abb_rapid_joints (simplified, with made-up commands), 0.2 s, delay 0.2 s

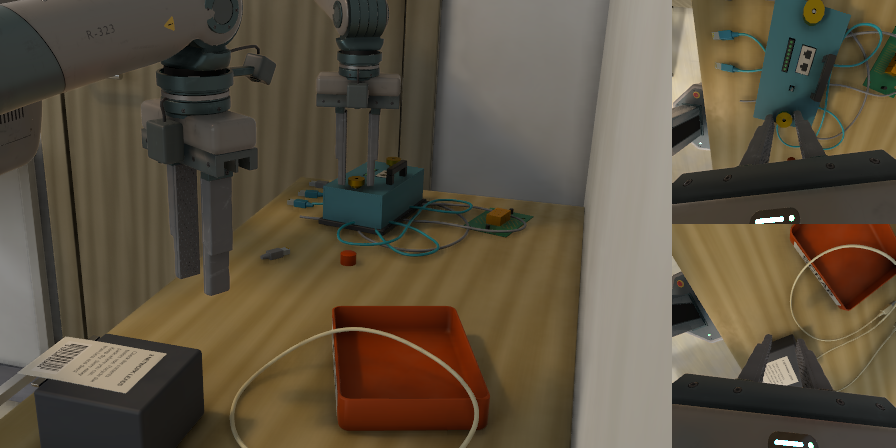R joints 92 40 -82 111 95 -99 9, 561 -186 143, -1 0 -100, 89 -46 -1, 42. L joints 114 60 -120 114 97 -78 157, 534 365 90, 0 1 -100, 96 28 0, 35. Torso joints 681. Base. Camera 944 -843 466, -32 88 -34, 94 35 2
T_ROB_R: MoveAbsJ [91.6,40.1,-81.5,110.6,94.7,-98.5,8.5], v10, fine, tool0;
T_ROB_R: g_MoveTo 41.5;
T_ROB_L: MoveAbsJ [114.4,59.8,-120.1,114.3,97.2,-77.5,157.0], v10, fine, tool0;
T_ROB_L: g_MoveTo 34.7;
Set_torso [681.4];
Set_base [0.0,0.0,0.0];

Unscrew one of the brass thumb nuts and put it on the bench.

T_ROB_L: MoveAbsJ [112.8,60.4,-118.1,114.2,96.7,-78.4,102.0], v40, fine, tool0;
T_ROB_L: g_MoveTo 35.3;
Set_base [0.1,0.0,0.0];
